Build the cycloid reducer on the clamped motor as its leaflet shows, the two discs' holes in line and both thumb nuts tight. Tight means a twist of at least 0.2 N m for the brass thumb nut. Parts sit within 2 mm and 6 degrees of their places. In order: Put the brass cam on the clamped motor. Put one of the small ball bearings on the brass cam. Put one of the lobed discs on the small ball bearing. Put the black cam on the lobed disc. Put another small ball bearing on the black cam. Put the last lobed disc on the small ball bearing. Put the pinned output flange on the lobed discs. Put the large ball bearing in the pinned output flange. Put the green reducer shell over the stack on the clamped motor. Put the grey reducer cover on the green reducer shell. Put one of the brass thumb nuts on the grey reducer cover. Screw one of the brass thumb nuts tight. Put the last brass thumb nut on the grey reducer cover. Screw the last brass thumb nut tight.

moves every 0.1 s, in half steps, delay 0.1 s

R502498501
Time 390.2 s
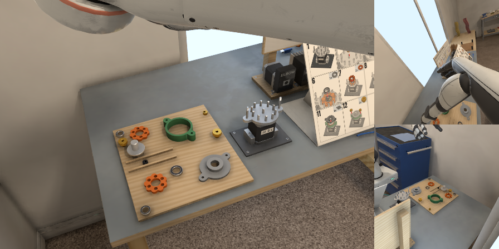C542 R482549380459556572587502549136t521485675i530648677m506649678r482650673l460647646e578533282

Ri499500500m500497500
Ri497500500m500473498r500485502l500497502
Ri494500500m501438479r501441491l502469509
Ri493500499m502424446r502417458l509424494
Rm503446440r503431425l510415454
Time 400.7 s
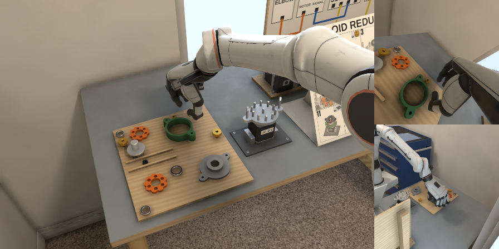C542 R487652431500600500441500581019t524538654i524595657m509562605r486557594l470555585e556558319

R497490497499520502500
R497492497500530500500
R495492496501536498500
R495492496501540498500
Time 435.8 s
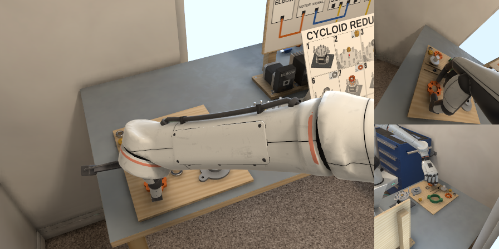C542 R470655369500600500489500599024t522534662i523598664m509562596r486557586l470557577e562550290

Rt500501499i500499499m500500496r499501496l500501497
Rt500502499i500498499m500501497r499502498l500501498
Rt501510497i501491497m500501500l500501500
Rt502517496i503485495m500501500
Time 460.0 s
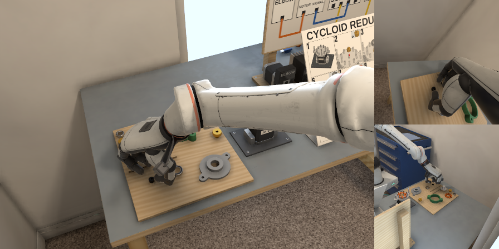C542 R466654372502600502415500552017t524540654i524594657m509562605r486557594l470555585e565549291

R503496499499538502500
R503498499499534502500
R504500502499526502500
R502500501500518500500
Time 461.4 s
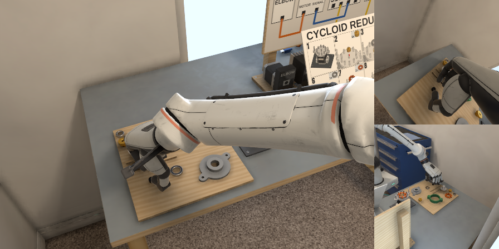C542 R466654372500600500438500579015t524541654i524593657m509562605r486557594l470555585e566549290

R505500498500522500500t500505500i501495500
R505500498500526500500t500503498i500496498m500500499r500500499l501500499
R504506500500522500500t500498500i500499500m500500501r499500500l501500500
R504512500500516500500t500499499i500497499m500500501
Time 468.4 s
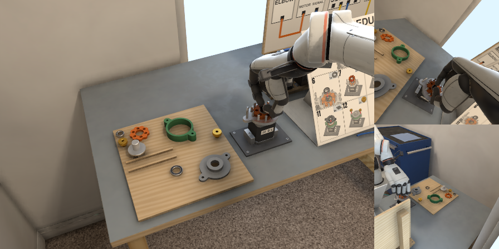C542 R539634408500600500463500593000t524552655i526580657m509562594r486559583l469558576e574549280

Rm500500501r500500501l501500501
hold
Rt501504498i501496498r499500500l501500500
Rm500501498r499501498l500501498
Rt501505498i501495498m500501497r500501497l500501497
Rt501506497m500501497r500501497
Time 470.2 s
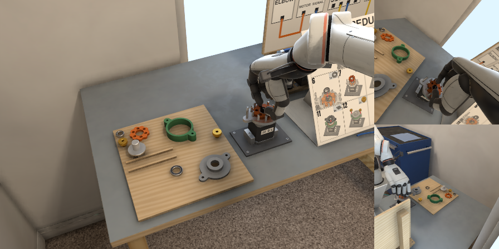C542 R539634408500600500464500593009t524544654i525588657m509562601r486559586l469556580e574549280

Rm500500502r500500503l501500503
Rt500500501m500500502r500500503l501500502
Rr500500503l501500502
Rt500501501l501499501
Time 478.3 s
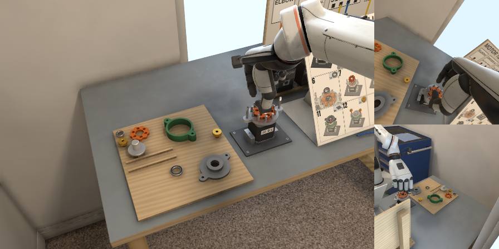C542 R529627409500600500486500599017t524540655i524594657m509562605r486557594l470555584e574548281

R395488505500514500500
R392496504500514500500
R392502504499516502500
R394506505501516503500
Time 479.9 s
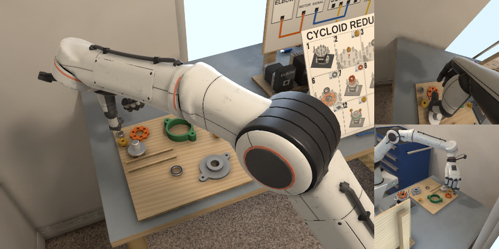C542 R444645413501600500530500595020t523537655i524597657m509562605r486557594l470555584e522575320

R482538501
R493526501501502503500
R500518500
R502506501500500500500
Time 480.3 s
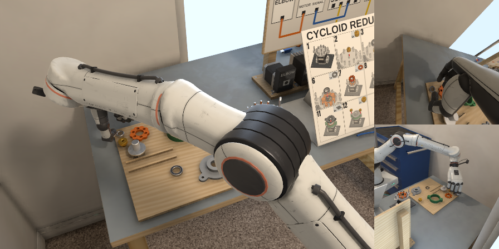C542 R440653413500600500532500595020t523537655i524597657m509562605r486557594l470555584e519578321

hold
R503498499
hold
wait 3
R504502500t501505499i500498499
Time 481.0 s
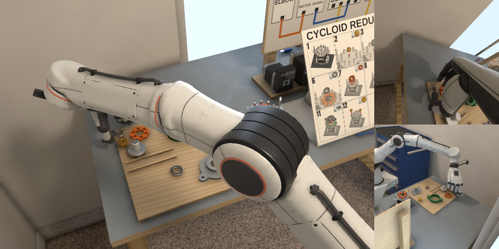C542 R440653413500600500532500595020t523537655i524597657m509562605r486557594l470555584e519578321

R507508499t501509498i501495498m500500499r499500499l500500499
R505514498t501504500i501497500m500500501r499500500l500500501
R503516499t500501499i500497499m500501500l500500501
R503514499t501508497i502491496m500500497r500500497l500501498
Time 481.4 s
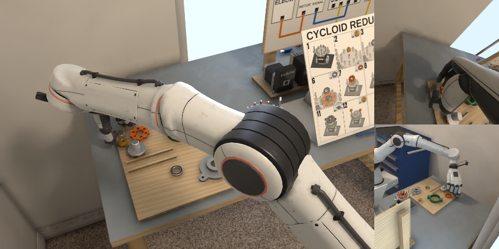C542 R440657413500600500532500595013t524543654i525593656m509562605r486557593l470555585e519578321

R503508499t502517493i503482492m500500495r500500496l501500496
Rt502518493i503483493m500500495r500500496l501501496
Rt499490504i498507505m500500503r500500503l500500502
Rm500500503r500500503l500500503
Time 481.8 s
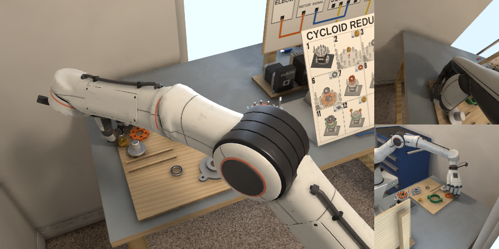C542 R440658413500600500532500595000t526559648i527577649m509562599r486557590l470556581e519578321

Rm500500503r500500503
Rt499492503i499505502m500500503r500500501l501500501
Rt500495502i500501500r500500501
hold
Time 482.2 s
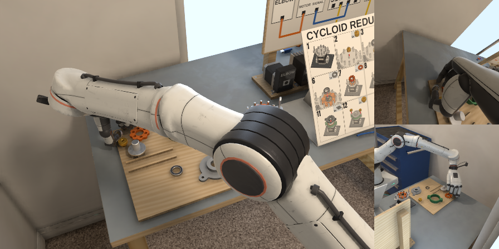C542 R440658413500600500532500595014t524541655i524592657m509561605r486557593l470556584e519578321

Rt500501500
Rt500507500i500497500
Rt500507500i500495500
Ri500495500
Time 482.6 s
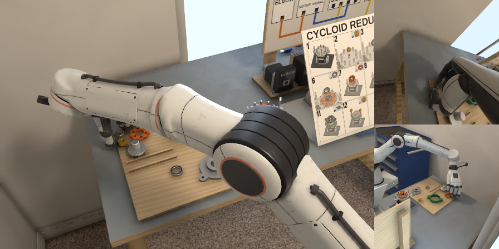C542 R440658413500600500532500595009t524545655i525589657m509561606r486557594l470556584e519578321

Ri501494500
Rt500501500i501494500
Rt500502499i500499499
Rt500500498i500498498m500501499r500500499
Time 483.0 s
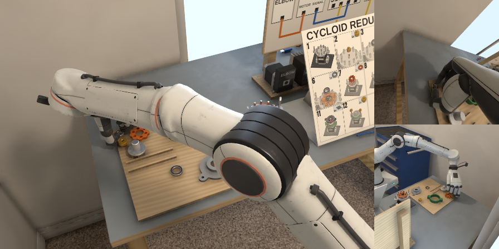C542 R440658413500600500532500595005t524546655i525585658m509561606r486557594l470556584e519578321

Rt500502498i500497498m500500496r500501497l500500498
Rm500499495r500500496l500500496
Rt501503499i501496499m500500495r500500496
Rm500500496r500500496l501501496
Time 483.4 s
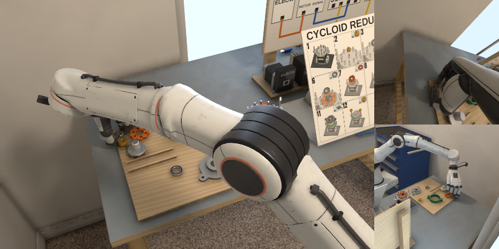C542 R440658413500600500532500595005t524547654i525584656m509561601r486557590l470556581e519578321

Rm500501497r500501497
Rm500501497r500501497
R503498499t500504499r500501498l500500498
R504490500t500505499i500496499m500500497r499501497l500501498
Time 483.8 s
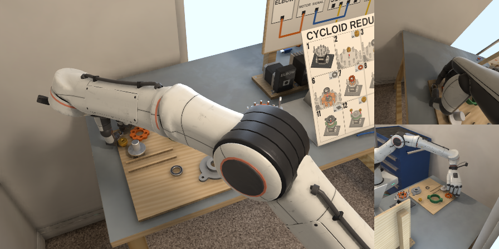C542 R440658413500600500532500595005t525546654i526584656m509562597r486558586l470557578e519578321

R504478500t500506498i500495498m500500497l500501498
R509460499t501506498i501494498m500501496r500501497l500501498
R518446499t501507497i501493497m500501497r500501497l500501497
R535432500m500501497r500501497
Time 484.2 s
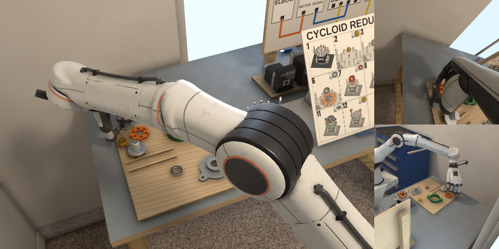C542 R441652413500600500532500595005t525547655i525584657m509563593r486559583l469558575e520577321

R554428497
R571424496500498500500m500500498r500502498l500500499
R585430495
R596442495500498500500
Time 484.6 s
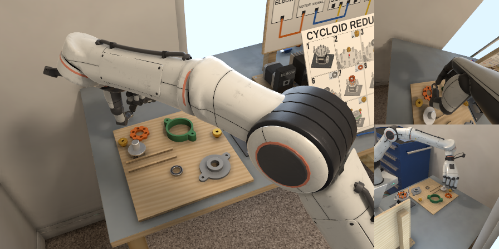C542 R456635412500600501531500595005t525547655i525584657m509564590r486561580l468559573e533565315

R601452493
R607456494498498499500
R607464494
R607472494499498497500
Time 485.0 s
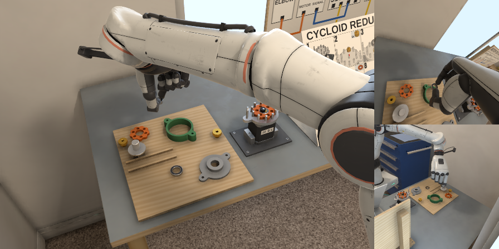C542 R476627411499600500529500596005t525547655i525584657m509563590r486561580l468559573e546557309

R607476494
R608480492
R610486493501500498500
R610490493501498498500
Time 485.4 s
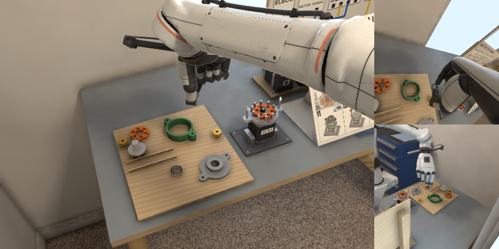C542 R499622410499600500528500596005t525547655i525584657m509563590r486561580l468559573e560551299

R612496493499498497500
R607502494499498497500
R603510494
R587516494
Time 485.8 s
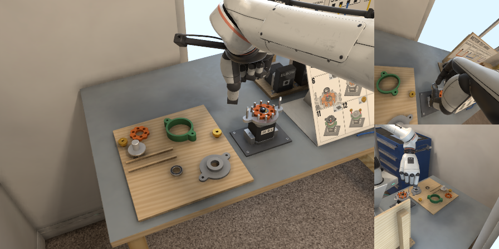C542 R523622409499600500526500597005t525547655i525584657m509563590r486561580l468559573e571549288

R574522495501500498500
R554528497
R536530498
R518526499
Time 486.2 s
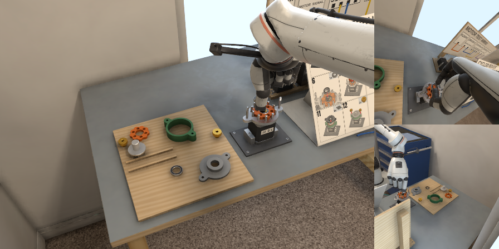C542 R537628408499600500526500597005t525547655i525584657m509563590r486561580l468559573e575548281

R509518499
R504508500
hold
hold
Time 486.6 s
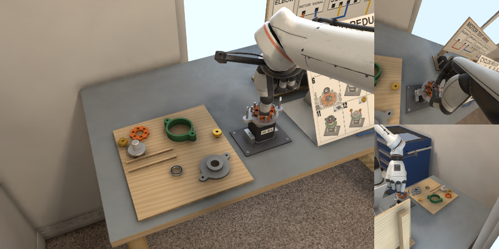C542 R539631408500600500526500597005t525547655i525584657m509563590r486561580l468559573e575548280

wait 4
R502500496
R504500495
R503502497
R503502499
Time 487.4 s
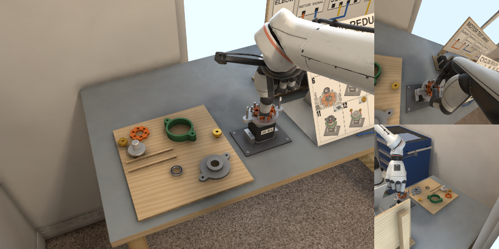C542 R539631408500600500526500597005t525547655i525584657m509563590r486561580l468559573e575549280

hold
hold
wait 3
R503502499
R503506499
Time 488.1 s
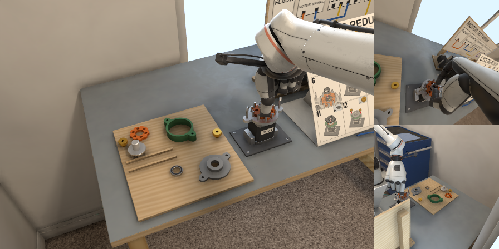C542 R539632408500600500526500597005t525547655i525584657m509563590r486561580l468559573e575549280

R502506501
R500504500
R501502498
hold
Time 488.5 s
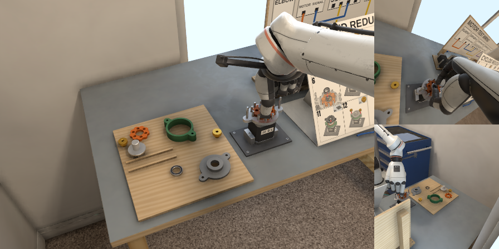C542 R540633408500600500526500597005t525547655i525584657m509563590r486561580l468559573e575549280

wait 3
R500500500
R502502501
hold
Rt500505498i501494497
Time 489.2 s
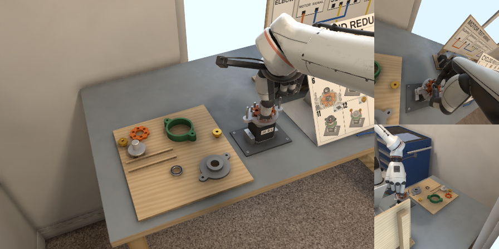C542 R540633408500600500526500597005t525547655i525584657m509563590r486561580l468559573e575549280

Rt500502499i500498499
Rt500499500i500501500
Ri500502500
Rt500498500i500503500
Rt500496500i499506500m500499505r500499502l500499502
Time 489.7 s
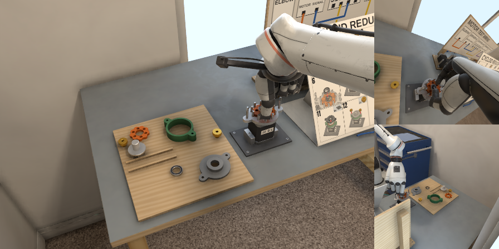C542 R540633408500600500526500597007t525546655i525585657m509563590r486561580l468559573e575549280

Rt500498500i499504500m500498509r500495505l502496504
Rt500499500m500498510r500497509l501498507
Rm500500509r500499505l501499504
Rm500501506r500500503l501500503
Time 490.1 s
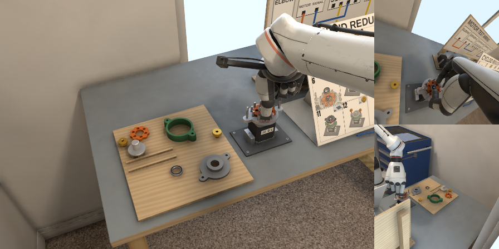C542 R540633408500600500526500597010t524544655i525589657m509561599r486557587l469556579e575549280

Rm500500503r500499504l501500502
Rm500500502l500500502
Rl500500503
R501498498500498500500t500498500i500502499r500500503
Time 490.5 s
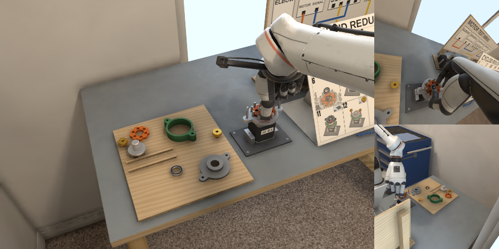C542 R540633408500600500526500597010t524544655i525590657m509561604r486556591l469556581e575549280

R501492498500496500500r500501502l501500503
R500484500500492500500i500501500m499500501
R497478501500482500500
R494476499500472500500t500497500i500502500
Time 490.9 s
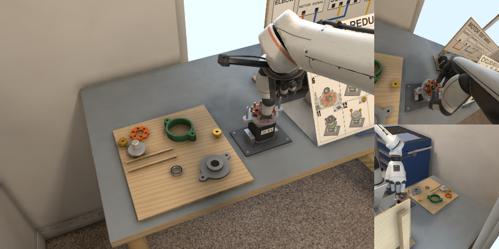C542 R539631408500600500519500598013t524542655i525591657m509561605r486557594l470556584e575549279

R487476499500462500500t499492501i499508500
R480478500500454500500t497487506i497513506
R473482502500448500500t497488510i497512510
R466484503499444502500
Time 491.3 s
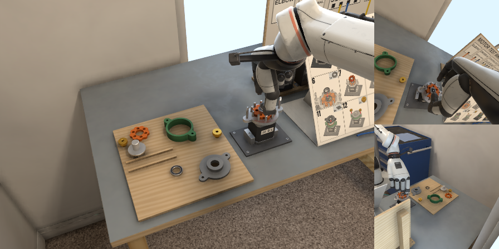C542 R536627408501600500491500600029t522532659i523602661m508562605r486557594l470556585e576549278

R457488503499442502500t497498504i499503504
R448492504499440502500t498500501
R433498504499438502500
R419502507498436504500t502498501
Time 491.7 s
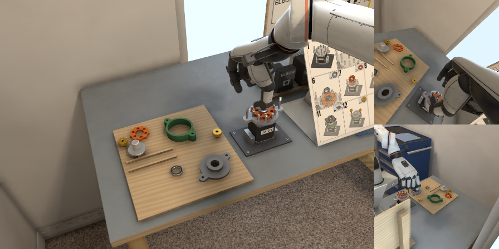C542 R526625409502600500448501585036t519527665i521607667m508562605r486557594l470556585e574548282

R408508506498440504500
R401514508498444504500
R395518507498450504500
R397522506498456504500
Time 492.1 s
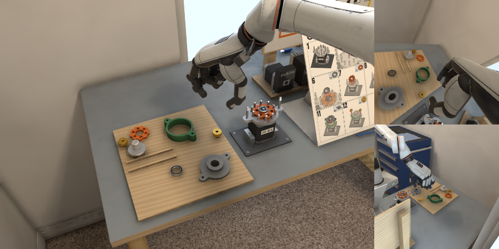C542 R505627410502600500416501555038t521525666i521607667m508562605r486557594l470556585e569550297

R399526507500464504500
R402528506500470504500
R400532505499474502500
R402536506499478502500
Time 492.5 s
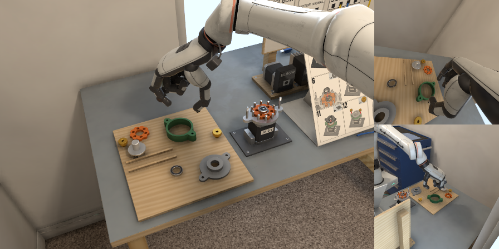C542 R483632412501600500405501530038t521525666i521607667m508562605r486557594l470556585e561554312

R406540506500482504500
R413542504500488504500
R425542503501492503500
R438544502501494503500
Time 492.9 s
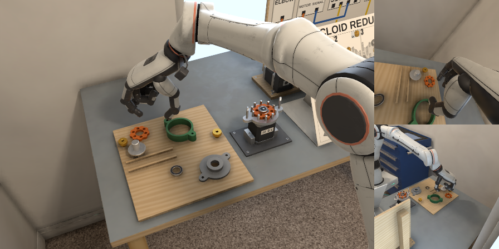C542 R463641413501600499402501518038t521525666i521607667m508562605r486557594l470556585e550562323

R454542500
R470538500501498503500
R483532499
R494522499
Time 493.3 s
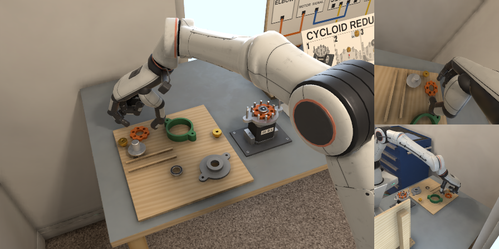C542 R454650414501600500401501515038t521525666i521607667m508562605r486557594l470556585e544567328

R500512500
hold
hold
hold
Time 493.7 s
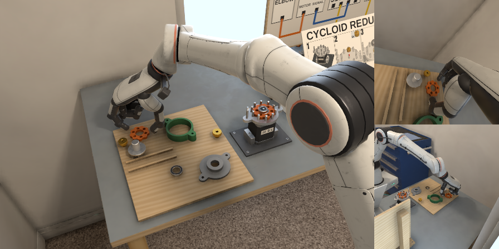C542 R454652414500600500401500515038t521525666i521607667m508562605r486557594l470556585e543567329

R501498498
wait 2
Rt500501499i500499499
R500500500t500503499i501497499
R499504502t501511498i502490498m501500497r500500497l500500498
R500510500t500503499i500498500m501500500r499500500l500499500
R500512500t501508498i501493498m500500497r500500498l500500498
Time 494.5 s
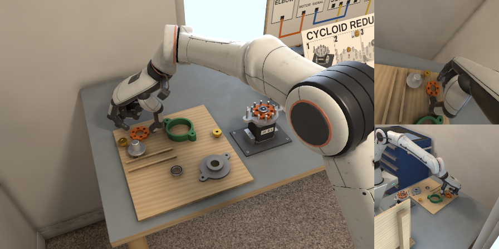C542 R453653414500600500401500515031t522530665i522603666m509562605r486557593l470556584e543568329

R501508498t501513496i502488496m500500495r500500496l501501496
R503504499t501515496i502485495l501501496
Rt501510496i501491496m500500495r500500496l501501496
Rm500500496r500501496l501501497
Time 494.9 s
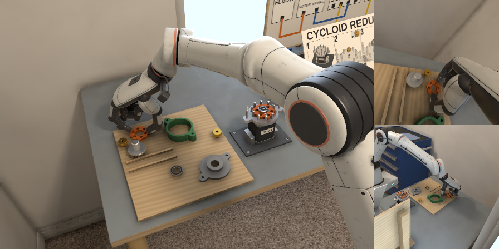C542 R453655414500600500401500515024t522535663i523598664m509562600r486557589l470556580e543568330

Rt501509497i501492496m500500496r500501496l501501497
Rt501506497i501495497m500500496r500501496l500501497
Rt500504498i500498498m500500496r499501496l500501497
Rt500501499i500500499m500500496r499501496l500501497
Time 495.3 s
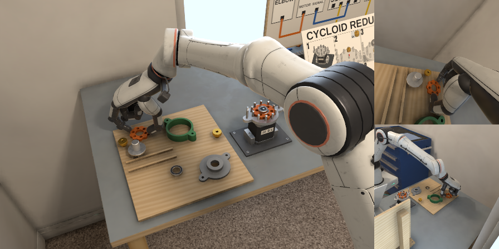C542 R453655414500600500401500515025t522534662i523599663m509562594r486558584l470558576e543568330

Ri500499500m500501497r499502498l500501498
Rt501508498i501492498m500502500l501500500
R501502498t501515496i502486495m500501500l501500500
R501504498m500501500r500501499l500500499
